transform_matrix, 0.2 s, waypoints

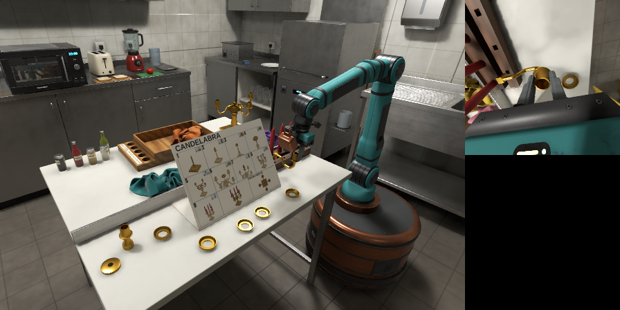R 269 558 118, 5 -1 -100, -97 23 -5, 28. Base. Camera -102 1548 663, 51 -72 -47, -81 -59 2
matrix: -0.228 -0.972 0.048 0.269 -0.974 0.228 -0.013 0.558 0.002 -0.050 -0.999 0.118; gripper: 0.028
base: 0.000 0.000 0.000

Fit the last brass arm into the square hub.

matrix: -0.228 -0.972 0.050 0.270 -0.974 0.228 -0.015 0.558 0.003 -0.052 -0.999 0.128; gripper: 0.000
